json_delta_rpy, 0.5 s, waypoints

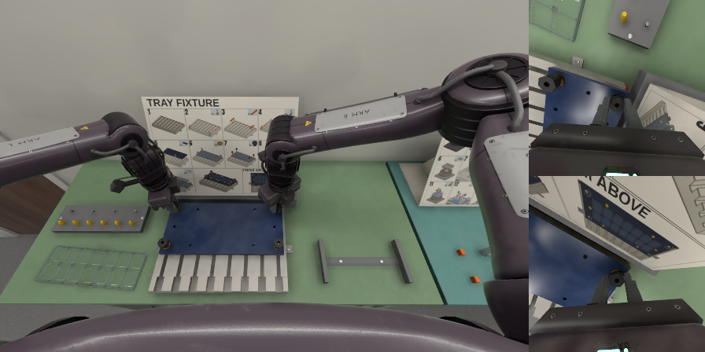R 441 -39 83, -1 0 -100, 58 -81 0, 26. L 444 278 83, -1 0 -100, 97 24 -1, 25. Base. Head 0 54. Camera 128 2 670, 59 0 -81, 0 -100 0

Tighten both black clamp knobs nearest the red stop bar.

{"right": {"position": {"x": 1.7, "y": -0.5, "z": -0.7}, "rotation": {"roll": -0.3, "pitch": -0.5, "yaw": -64.0}, "grip": 0.00}, "left": {"position": {"x": 0.7, "y": -0.1, "z": -0.1}, "rotation": {"roll": -0.2, "pitch": -0.9, "yaw": -67.8}, "grip": 0.00}, "base": {"forward": 0.1, "left": -0.2, "turn_left": 0.0}}
